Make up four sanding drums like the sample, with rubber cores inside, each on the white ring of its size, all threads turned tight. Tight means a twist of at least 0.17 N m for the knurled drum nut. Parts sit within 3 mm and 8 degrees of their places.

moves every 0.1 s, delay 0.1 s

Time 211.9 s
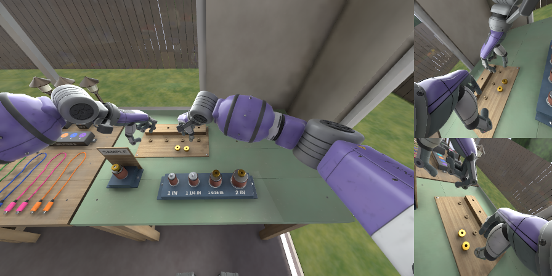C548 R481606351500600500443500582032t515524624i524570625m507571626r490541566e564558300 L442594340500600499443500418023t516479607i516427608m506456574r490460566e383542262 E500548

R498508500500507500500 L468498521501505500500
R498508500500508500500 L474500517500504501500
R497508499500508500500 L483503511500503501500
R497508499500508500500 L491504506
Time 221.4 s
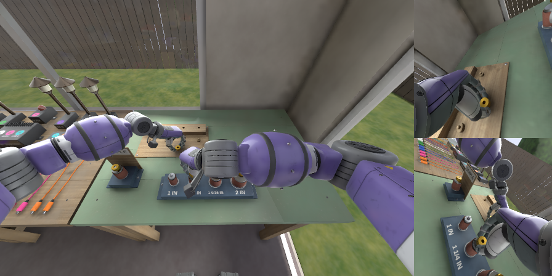C548 R489607309500600500436500577017t515530624i524561625m506563625r490543556e580565291 L467626352500600500423500436021t515471624i524436625m506436625r490460565e404560281 E500548

Rt501509498 Lt501490497i499502499m500501498r500500497
Rt501510497 Lt501487497i499504499m500502499
Rt501511497i499496499 Lt501492498m500502499r500500497
Rt501513496i499495498m500493497 Lm500503499r500500497
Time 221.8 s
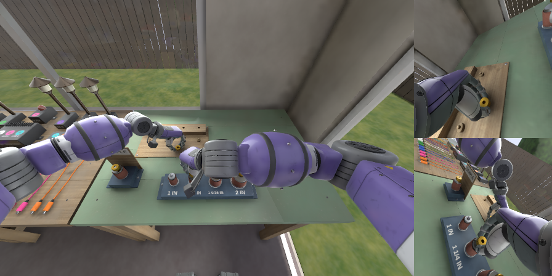C548 R489607309500600500436500577018t515530624i523562625m506563625r490543556e581565291 L467626352500600500423500436019t515469624i523435625m506435625r490460563e404560281 E500548

Rt501511497i499496499 Li500506499m500504499r500500497
Rt501512497i499495499 Lr500500497
Rt500509498i500497500m500494498 Lr500500497
Rt500510498i500496499
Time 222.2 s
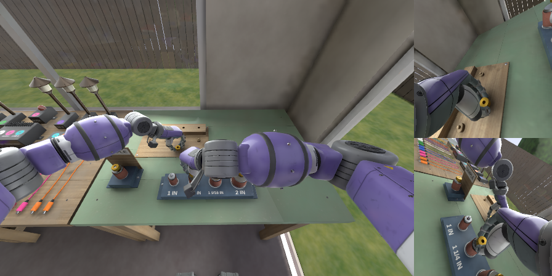C548 R489607309500600500436500577018t515530624i523562625m506563625r490543556e581565291 L467626352500600500423500436019t515469624i524436625m506436625r490460560e404560281 E500548

Rt501511497 Li499504498r500499498
Rt501509498i499497499m500495498
Rt500502499i500499500m500499499 L500497500
R500501500500501500500t500499500i500501500m500501500 L500493498i499504499r500499499
